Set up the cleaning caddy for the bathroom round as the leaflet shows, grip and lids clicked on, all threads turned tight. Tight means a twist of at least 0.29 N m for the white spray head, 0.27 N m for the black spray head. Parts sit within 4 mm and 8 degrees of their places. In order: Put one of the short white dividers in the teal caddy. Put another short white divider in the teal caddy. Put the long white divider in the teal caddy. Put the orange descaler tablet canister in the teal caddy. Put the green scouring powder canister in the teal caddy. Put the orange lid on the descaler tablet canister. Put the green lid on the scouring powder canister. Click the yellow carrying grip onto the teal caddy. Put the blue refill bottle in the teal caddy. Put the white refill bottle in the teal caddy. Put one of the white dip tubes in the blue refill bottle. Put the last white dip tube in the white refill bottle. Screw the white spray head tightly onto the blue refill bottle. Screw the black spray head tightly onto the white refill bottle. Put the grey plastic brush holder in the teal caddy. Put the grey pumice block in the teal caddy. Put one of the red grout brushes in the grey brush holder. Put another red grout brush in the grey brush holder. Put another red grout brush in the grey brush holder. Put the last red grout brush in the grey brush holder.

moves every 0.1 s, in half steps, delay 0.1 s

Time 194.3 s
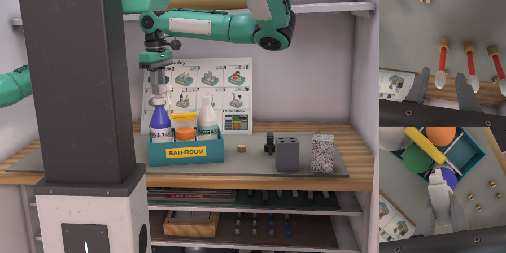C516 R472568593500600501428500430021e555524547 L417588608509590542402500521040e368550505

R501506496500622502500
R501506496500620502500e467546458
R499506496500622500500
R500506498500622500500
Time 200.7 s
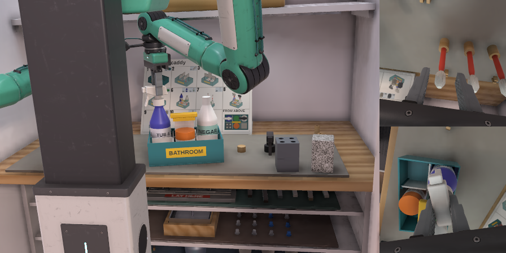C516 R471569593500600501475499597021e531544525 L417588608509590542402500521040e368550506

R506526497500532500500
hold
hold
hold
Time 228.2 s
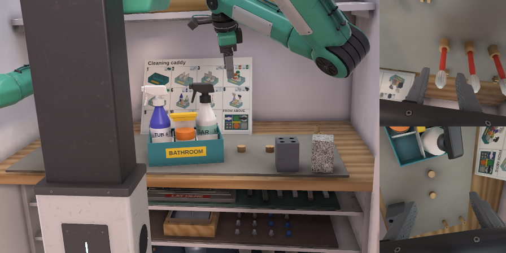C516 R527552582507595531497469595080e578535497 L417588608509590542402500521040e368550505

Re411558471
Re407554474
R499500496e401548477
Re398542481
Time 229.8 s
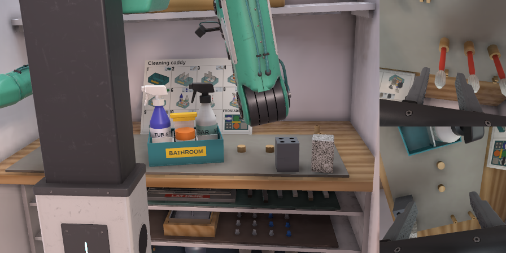C516 R537561573511597522499478597080e541552476 L417588608509590542402500521040e368550505

R583570421478508491500e539482427
R578566425479508493500
R571560433481506493500
R555546447487504494500
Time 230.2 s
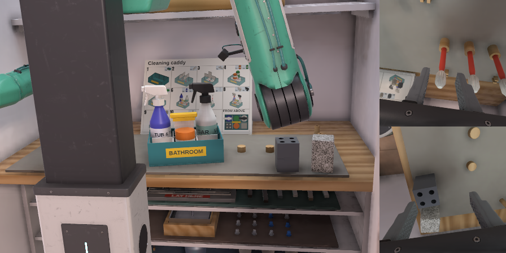C516 R554575557517598507504493600080e548549462 L417588608509590542402500521040e368550505

R540532457489504494500
R521516477
hold
R500500498
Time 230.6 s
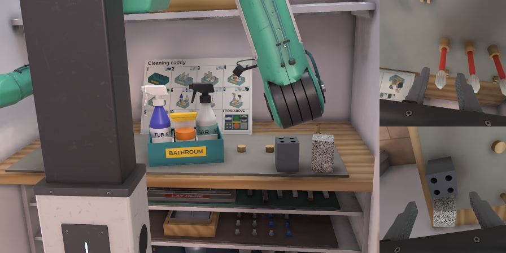C516 R561582551520598500506499600080e550547458 L417588608509590542402500521040e368550505

hold
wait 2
R498498500
hold
hold
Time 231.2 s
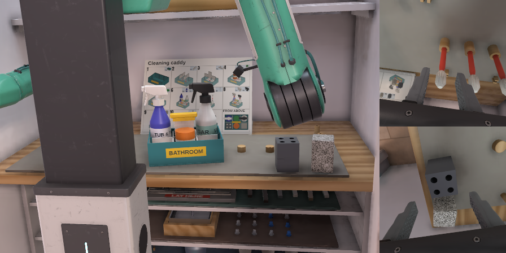C516 R561582551520598500506499600080e550547458 L417588608509590542402500521040e368550505

hold
R506528497
R510556498
R514570496e498498490
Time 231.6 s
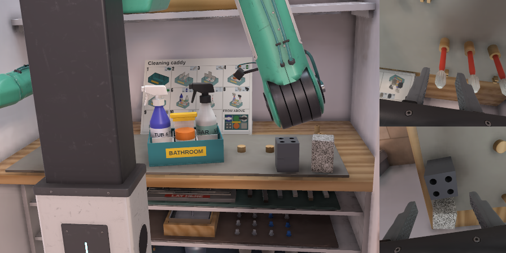C516 R562588551520598500506499600080e549547458 L417588608509590542402500521040e368550505

R514566496e501498494
R512552496e499498496
R508538499e498500500
R504520499
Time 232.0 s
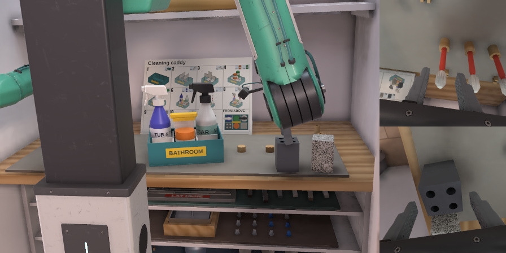C516 R565599551520598500506499600080e549547456 L417588608509590542402500521040e368550505

hold
hold
R498498498500502500460
R498498498500502500460
R500498498500500500460
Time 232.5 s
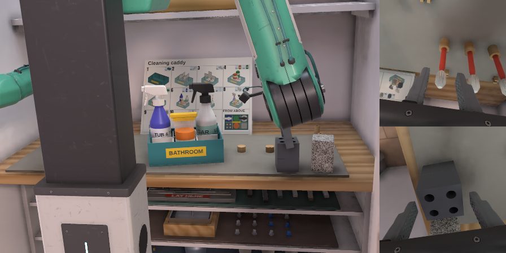C516 R565600551520598500506499600061e549547457 L417588608509590542402500521040e368550505

R500498498500500500490
R498494498500500500490
R490474500502496500490
R476452502502488500500
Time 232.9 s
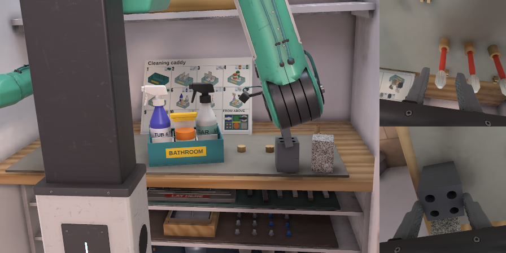C516 R564600551520598500506499600060e549547456 L417588608509590542402500521040e368550505

R448444506500474500500
R421450512498460500500e515498508
R405456516500454500500e514498514
R403456517500452500500e511502521
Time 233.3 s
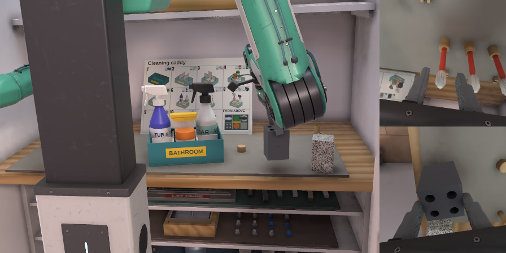C516 R550588553520598505480499598060e551546457 L417588608509590542402500521040e368550505

R402456519500452500500e506506529
R402456521500450500500
R404458523500452500500
R405458525500452502500
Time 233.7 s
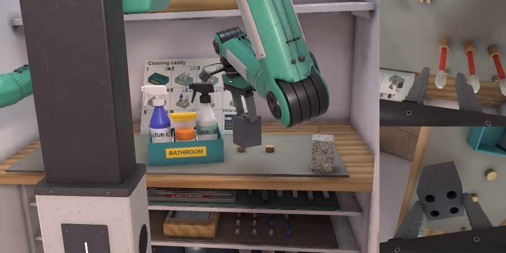C516 R532580557519598512451499587060e552548465 L417588608509590542402500521040e368550505

R403458525500452502500
R403460525500452500500
R401468525500450500500e485512573
R399476528500450502500e481510574
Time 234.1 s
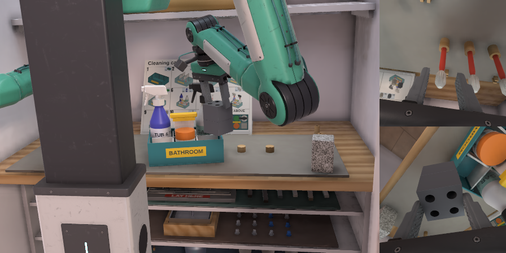C516 R511571562514597518424499565060e549551478 L417588608509590542402500521040e368550505

R397486530500452502500e472508571
R395492530500452500500e466504570
R395496530500452500500e464502568
R397500528500452502500e464502566
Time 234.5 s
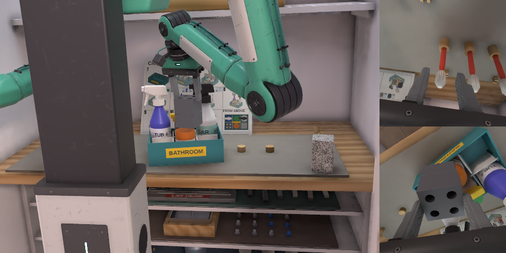C516 R490569568508597522406500534060e542552493 L417588608509590542402500521040e368550505

R409514526500450502500
R424526522500452502500
R453538513500462502500
R483544505500476502500
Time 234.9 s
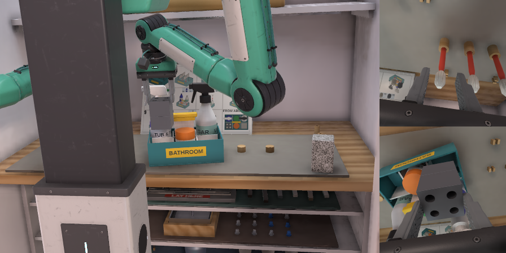C516 R471574574499597523400500498060e538551502 L417588609509590542402500521040e368550505

R502530498
hold
R502498498500500500500
hold
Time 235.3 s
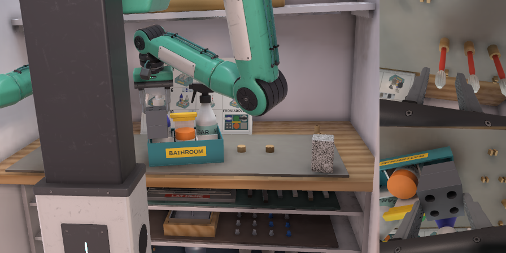C516 R471578573498597523400499493060e540551501 L417588608509590542402500521040e368550505

R502500500
R509508505
R515520508
R515534504
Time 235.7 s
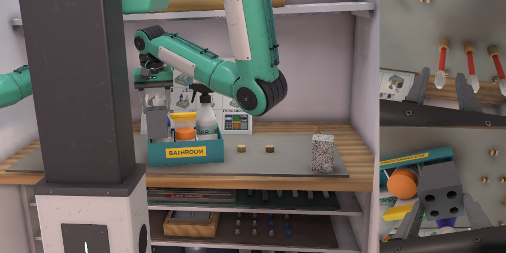C516 R472579575498597523400500493060e541551501 L417588608509590542402500521040e368550505

R506546499
R502556498
R500560498
R501552496
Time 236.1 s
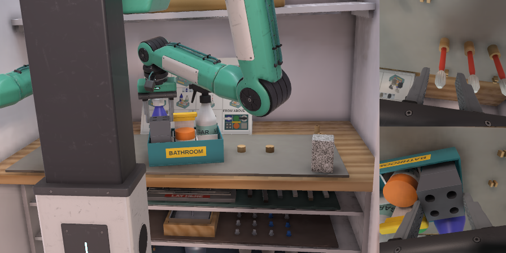C516 R473591575498597523400500493060e542551498 L417588608509590542402500521040e368550505

R499542496
R500530498
R500522498
R502512498
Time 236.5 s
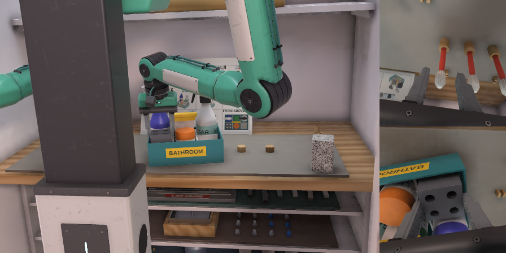C516 R473598575498597523400500493060e541552497 L417588608509590542402500521040e368550505

hold
hold
hold
R500500498
R500498498
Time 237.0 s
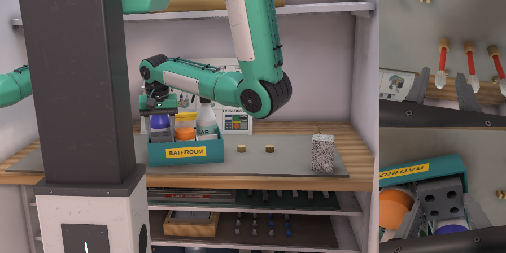C516 R473598575498597523400499493060e541552497 L417588608509590542402500521040e368550505

R501498496
R501498494
R501502494e507496503
R499504496
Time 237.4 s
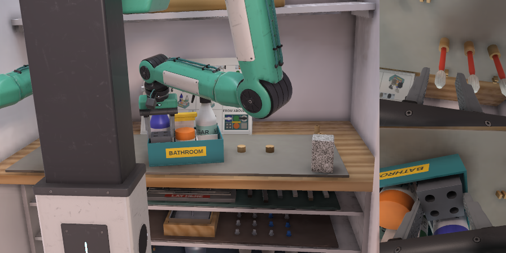C516 R473598575498597523400499493060e542551497 L417588608509590542402500521040e368550505

R502504498500500500500
hold
hold
R500502498500500500510
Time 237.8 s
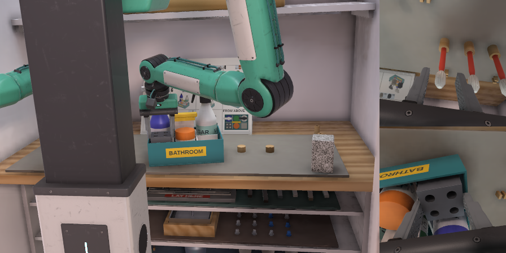C516 R473599575498597523400499493060e542551497 L417588608509590542402500521040e368550505

R501494496500500500507
R505468491500502500500
R516442483500506500500
R555448475498526500500
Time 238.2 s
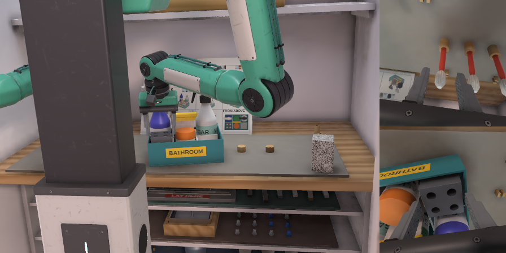C516 R474593573498597522400499495067e543551496 L417588609509590542402500521040e368550505

R598468469494548503500
R624484467492560503500
R632488466492564503500e542490433
R633488468494566503500e541488435
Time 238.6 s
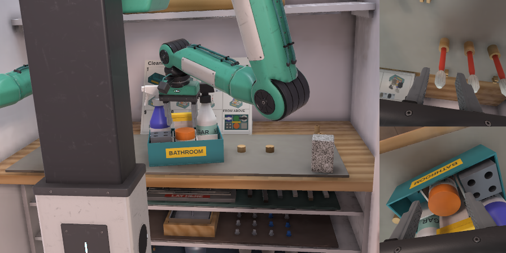C516 R497588567503598517406497533067e551550483 L417588608509590542402500521040e368550505

R633488468494566501500
R632490466496566499500
R630490466496566499500
R630490466496564499500
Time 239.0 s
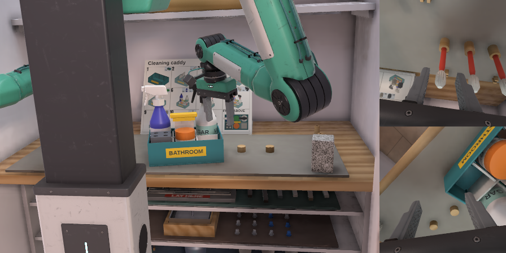C516 R524586561508599511432497573067e557547469 L417588608509590542402500521040e368550505

R632488466497566496500e515484455
R630488466499566494500e512486460
R628488466499564494500e507490467
R628490466499564494500e502494473
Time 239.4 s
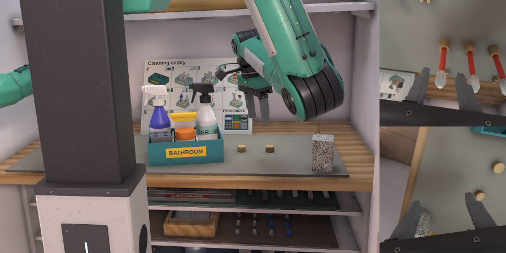C516 R552584555513599504472499596067e559544460 L417588608509590542402500521040e368550505

R629488468501564492500e499494482
R619490470501560492500e498496490
R605490472501552492500e500500498
R584492477501542494500e503502504
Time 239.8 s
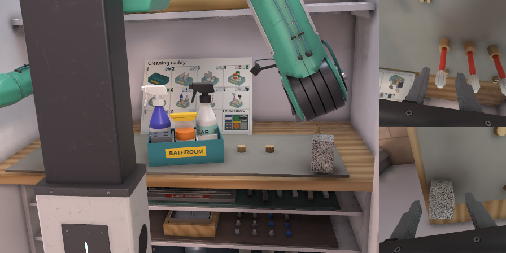C516 R577582549517598498515499599067e559543457 L417588608509590542402500521040e368550505

R560494483499530494500
R533496491499516496500
hold
hold
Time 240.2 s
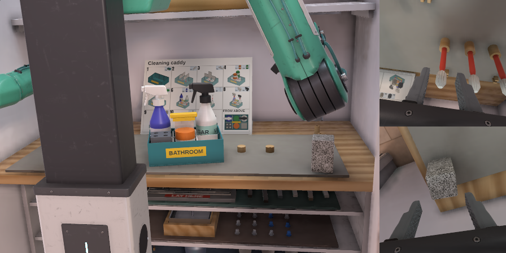C516 R586582547519598495529499596067e560543458 L417588608509590542402500521040e368550505

hold
hold
R504528497500500500512
R508556497
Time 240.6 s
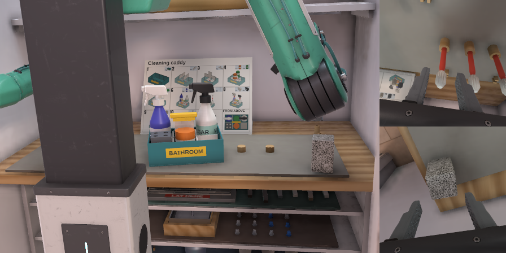C516 R586583547519598495529499596067e559544458 L417588608509590542402500521040e368550505

R511572492500502500500
R511566492
R509554495
R508538497
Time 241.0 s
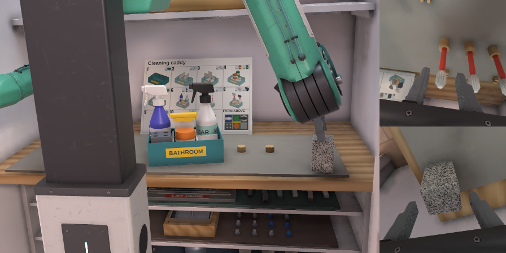C516 R588597546519598495530499595079e557544457 L417588608509590542402500521040e368550505

R504518497
hold
hold
hold
R500500498500500500460
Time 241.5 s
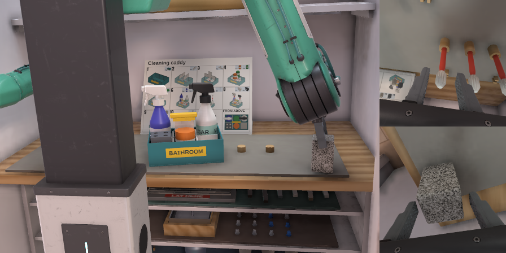C516 R589600546519598495530499595079e556545457 L417588608509590542402500521040e368550505

R500500498500500500460
R498498498500500500460
R498498498500500500460
R498498498500500500490
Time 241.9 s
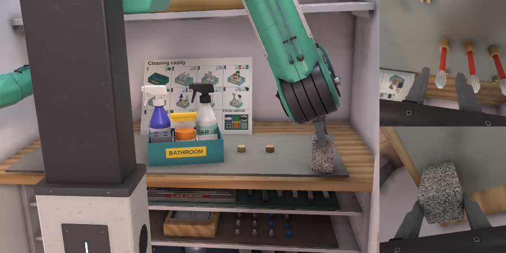C516 R589600546519598495530499595057e556545457 L417588608509590542402500521040e368550505

R500498498500500500490
R496482501500496500490e512494496
R488456504500490500500
R471436510500474500500
R446426520500452500500
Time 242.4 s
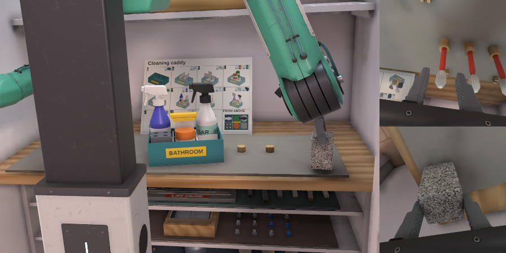C516 R587595547519598496525499597057e559543456 L418588608509590542402500521040e368550505

R430428529500436500500
R420432534502430500500e548478507
R411444538500426500500
R405460539500426500500
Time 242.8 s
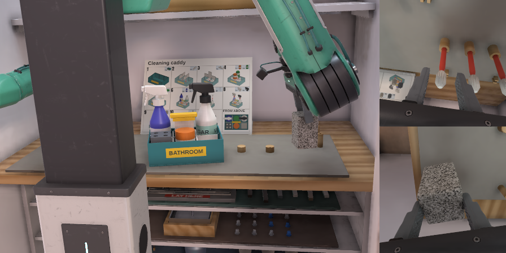C516 R573581553520598506480498598057e568539457 L417588608509590542402500521040e368550505

R399478542500428500500
R395490542500428502500
R393496543500428502500
R393498541500428502500
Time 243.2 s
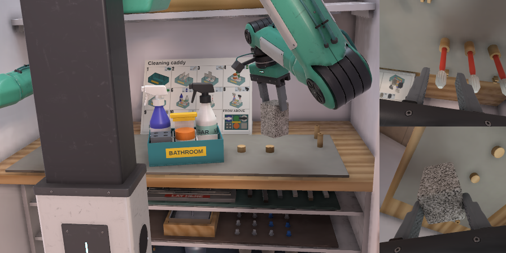C516 R552577561515598515433499574057e572539466 L417588608509590542402500521040e368550505

R393498541502430500500
R393496541502430502500
R397496540500432502500
R401498537500434502500
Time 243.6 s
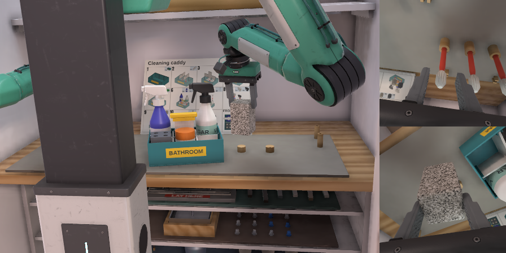C516 R527576570505598522404499527057e572541479 L417588608509590542402500521040e368550505

R416502531500444500500
R433506524500456500500
R456506517500472502500
R481502505500488502500
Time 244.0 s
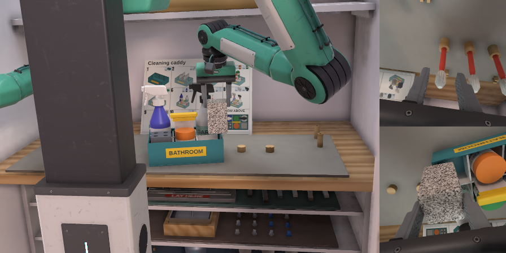C516 R514577575499598522400500496057e569542489 L417588608509590542402500521040e368550505

hold
hold
hold
R490508503
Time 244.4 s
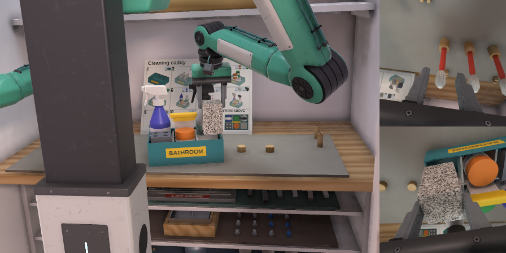C516 R513578576497598522400499494057e569542489 L417588608509590542402500521040e368550505

R481518507
R483532505
R494544501
R500556498
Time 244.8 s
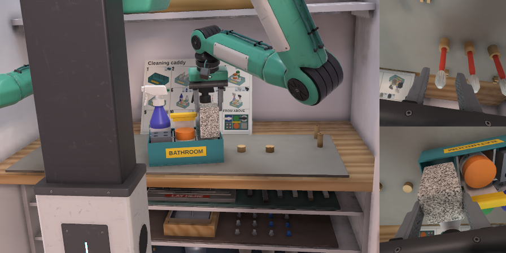C516 R510584577498598522400499494057e566543489 L417588609509590542402500521040e368550505

R501560496
R499552496
R500542498
R500530498
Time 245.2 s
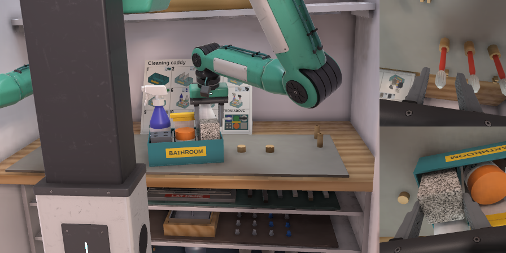C516 R510595577498598522400499494057e565544487 L417588608509590542402500521040e368550505

R500520498
R500510498
hold
hold
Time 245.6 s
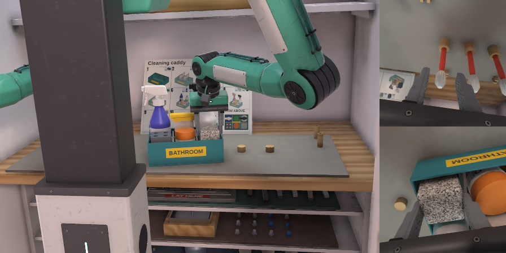C516 R510598577498598522400499494057e564545487 L417588608509590542402500521040e368550505

R500500498500500500510 L503524510500500500494
R499494496502500500507 L505552521
R501472492 L507564529
R506450487e522490499 L504558528
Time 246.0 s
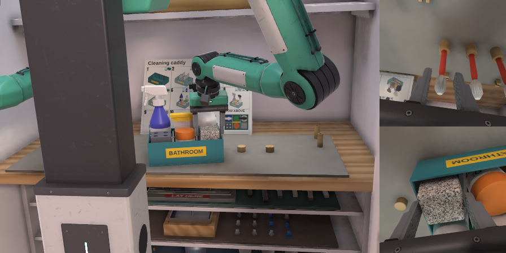C516 R510598577498597523400499494064e565544486 L418595612509590542402500520034e371550508

R527436478502500502500 L505548519
R550436468504502501500 L504536514
R561444464504502499500 L503516506
R562454468504502499500
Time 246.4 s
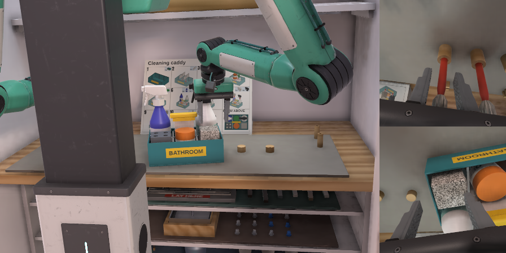C516 R517585572498597525400499495064e575539481 L419605616509590542402500520034e373551510

R553464476504502499500 L500498498
R538474482
R519484489502502500500
hold
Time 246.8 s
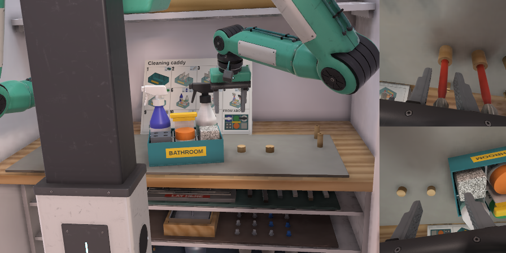C516 R527579568498596527400499496064e582534476 L419605616509590542402500520034e373551510

R500498498
hold
L498500498500502500500
hold
